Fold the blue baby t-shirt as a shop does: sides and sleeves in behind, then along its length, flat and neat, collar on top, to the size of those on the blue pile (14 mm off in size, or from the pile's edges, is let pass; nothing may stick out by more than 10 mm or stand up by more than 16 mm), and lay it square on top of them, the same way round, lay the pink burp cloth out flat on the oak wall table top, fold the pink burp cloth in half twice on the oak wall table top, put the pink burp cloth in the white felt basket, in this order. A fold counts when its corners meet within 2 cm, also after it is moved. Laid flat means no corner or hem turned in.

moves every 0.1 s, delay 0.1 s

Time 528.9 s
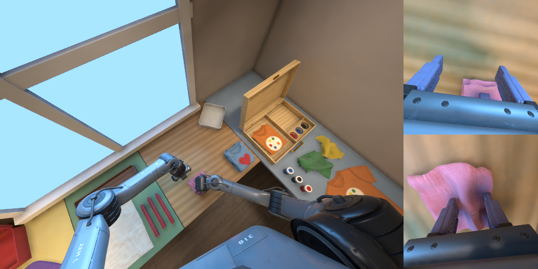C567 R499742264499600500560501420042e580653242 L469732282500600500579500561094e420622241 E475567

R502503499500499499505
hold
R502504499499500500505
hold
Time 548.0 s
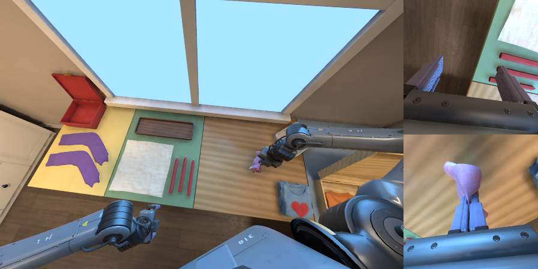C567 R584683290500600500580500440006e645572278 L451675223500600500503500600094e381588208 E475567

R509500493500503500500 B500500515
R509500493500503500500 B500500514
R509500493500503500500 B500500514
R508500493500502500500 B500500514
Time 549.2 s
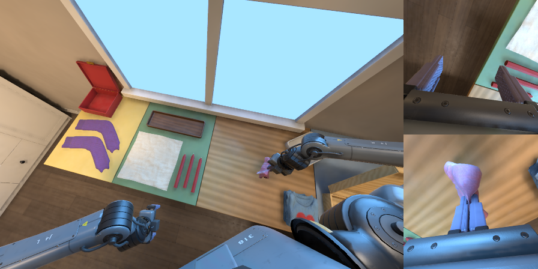C567 R591685279500600500572500431006e648568262 L448677220500600500504500600094e379589206 E475567

R502500498 B500500505
R502500498 B500500503
R502500499500501500500 B500500502
R501500499e501501496
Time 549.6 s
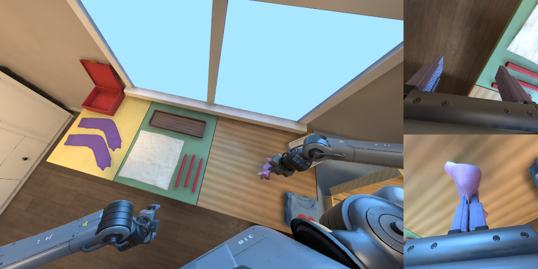C567 R592685277500600500571500430006e649568260 L448677220500600500504500600094e379589206 E475567

Re501502497
hold
hold
R500500500
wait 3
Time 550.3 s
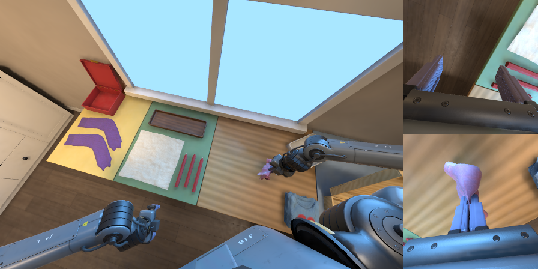C567 R589685284500600500571500430006e646568266 L445677226500600500504500600094e376589212 E475567

E494499
E473497
E441493
E407489
E381486
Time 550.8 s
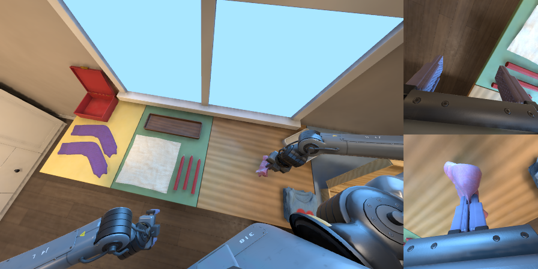C566 R590685283500600500575500434006e647568268 L449677217500600500498500600094e381589199 E470566

E369484
E371484
E389486
E420490
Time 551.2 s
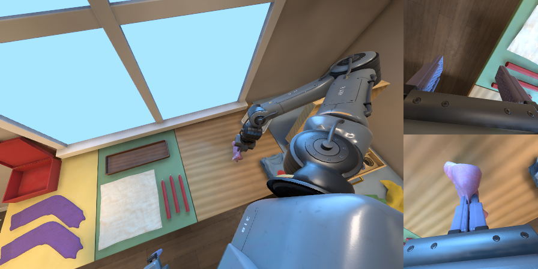C563 R553685324500600500598500478006e610568338 L461677198500600500450500587094e410589150 E435562

hold
hold
hold
hold
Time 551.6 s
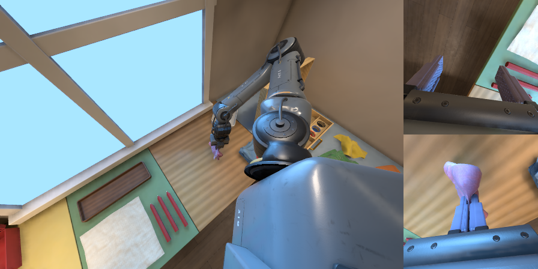C561 R524686334500600500599500511006e574569367 L479678185500600500425500566094e446590123 E423560

hold
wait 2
R500499505500497500500
R500498511500495500500
R501498515500493500500
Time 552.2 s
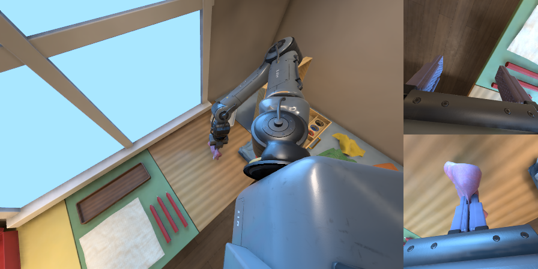C560 R523686335500600500599500514006e573569367 L479678185500600500424500565094e447590122 E423560

R502497517500492500500
R502497519500490500500
R502497521500489500500
R502497522500489500500
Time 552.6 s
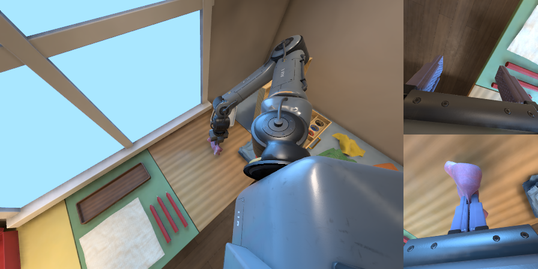C560 R524685342500600500597500526006e577567366 L479678185500600500424500565094e447590122 E423560

R502497524501488500500
R503497526501487500500
R504497527500487500500e508497496
R505498528500486500500e508499496
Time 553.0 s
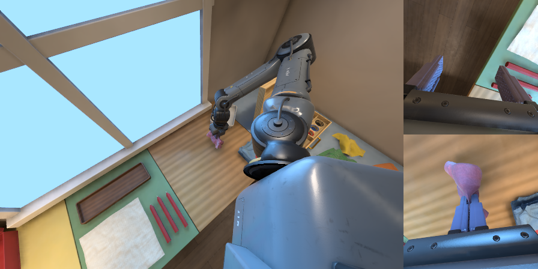C560 R525683354500600500589500545006e581565363 L479678185500600500424500565094e447590122 E423560

R505498528500486500500e506499497
R506498529500486500500e503498498
R507499530501485500500e503499498
R508500529501485500500
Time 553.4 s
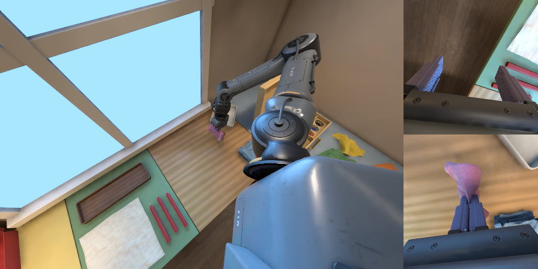C560 R528683367500600500577500564006e584564362 L479678185500600500424500565094e447591122 E423560

R507499529500486500500
R508499529500486500500
R509500529500486500500
R509501528500487500500
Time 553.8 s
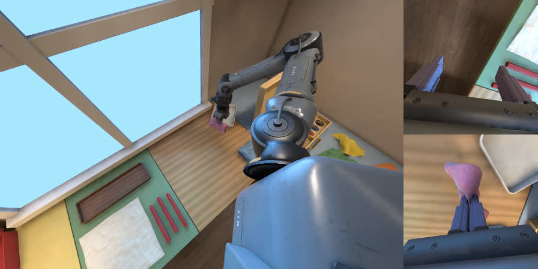C560 R531682380500600500561500579006e583562362 L479678185500600500424500565094e447590122 E423560

R509501527501487500500
R509500526501488500500
R509500524500489500500
R509500523500489499500e497503502
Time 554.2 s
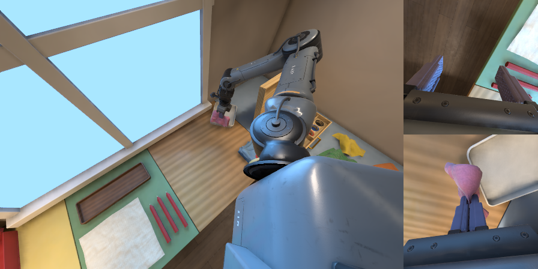C560 R535682392500600500546500589006e582562363 L479678185500600500424500565094e447590122 E423560

R508501522500490500500
R508501519500491500500
R508501517500492500500
R507500515500493500500
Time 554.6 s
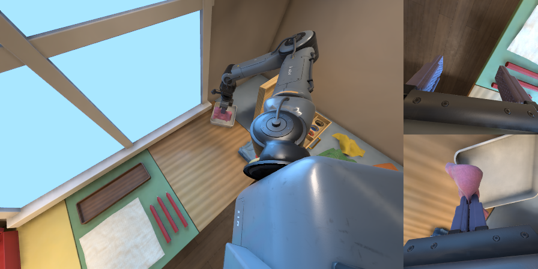C560 R539683400500600500533500594006e580563364 L479678185500600500424500565094e448590122 E423560

R506500512500494500500
R503500507
R501500502501499500500
hold
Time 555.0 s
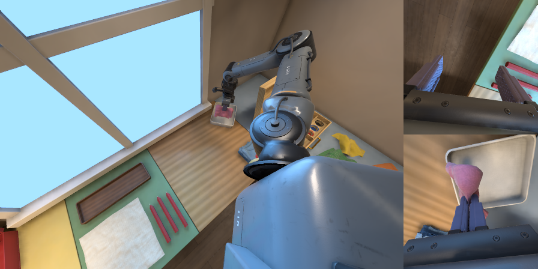C560 R541683405500600500526500597006e579563364 L479678185500600500424500565094e448590122 E423560

hold
hold
hold
hold
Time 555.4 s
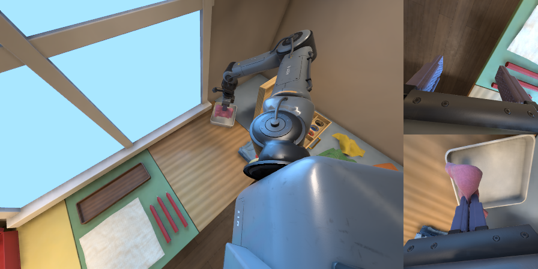C560 R541683405500600501525499597006e579563364 L479678185500600500424500565094e448590122 E423560

hold
hold
hold
R500502501
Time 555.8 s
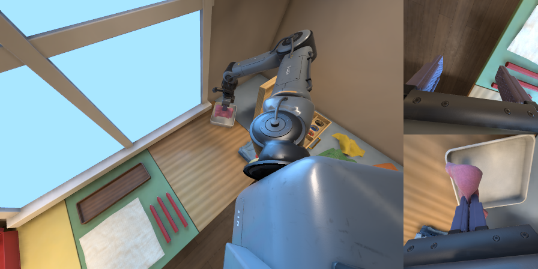C560 R541683405500600501525499597006e579563364 L479678185500600500424500565094e448590122 E423560

R501504502
R502506503
R502508504
R501510504
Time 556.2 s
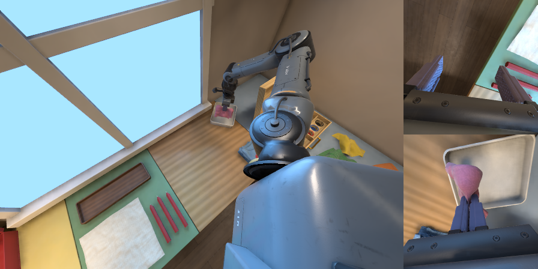C560 R542685406500600501525499597006e577564365 L479678185500600500424500565094e448590122 E423560

R501511504
R501512504500500500500
R501513504
R501513503
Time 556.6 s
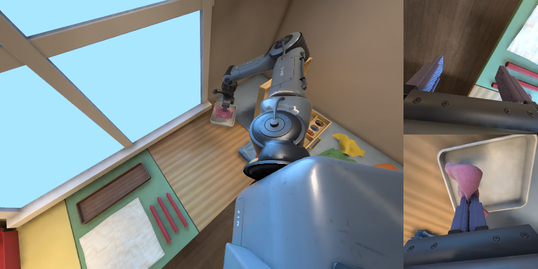C560 R542690408500600500526500597006e574566367 L479678185500600500424500565094e448590122 E423560

R501514502500500500500
R501514502
R500512502
R500509502
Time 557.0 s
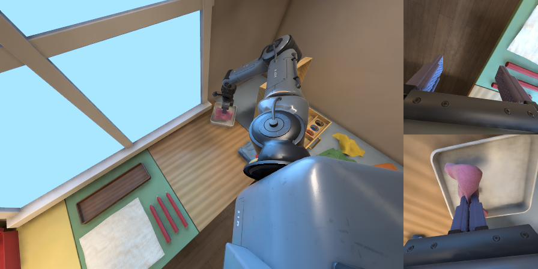C560 R543696409500600500526500597006e569569368 L479678185500600500424500565094e447590122 E423560

R500508501
hold
R500501500
hold
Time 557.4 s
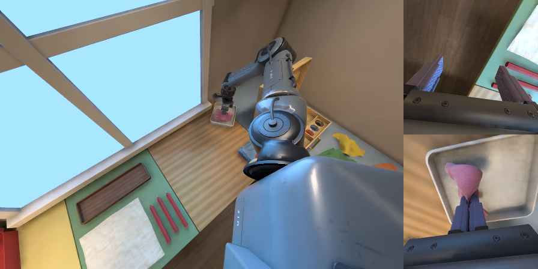C560 R543699410500600500526500597006e568570369 L479678185500600500424500565094e447590122 E423560

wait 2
R501501500
R501503501
R501504501
R502504502500499500500
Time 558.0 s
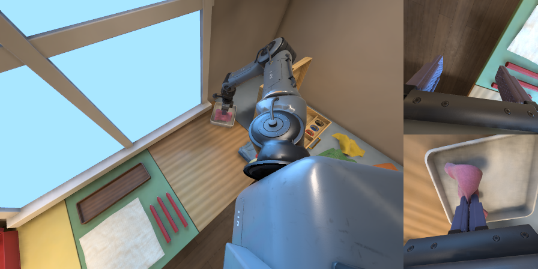C560 R543700410500600500526500597006e567571369 L479678185500600500424500565094e448590122 E423560

R503504502
R503504503
R503504503500499500500
R503504503
